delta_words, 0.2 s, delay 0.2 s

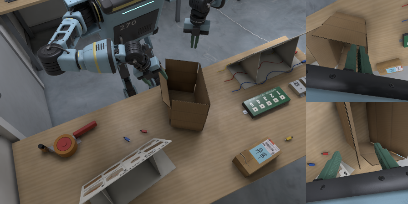R -25 888 654, 41 91 4, 90 -41 12, 72. L 150 855 826, -5 98 -20, 98 1 -20, 5. Base. Camera 1958, -4 85 52, 100 5 0

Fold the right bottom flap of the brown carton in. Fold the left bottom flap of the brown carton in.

R right 33 up 10 near 23 tipnear 9 ccw 29 tipleft 7 open 38 L left 50 down 18 away 12 tipnear 6 ccw 16 tipright 1 open 2 B500500500
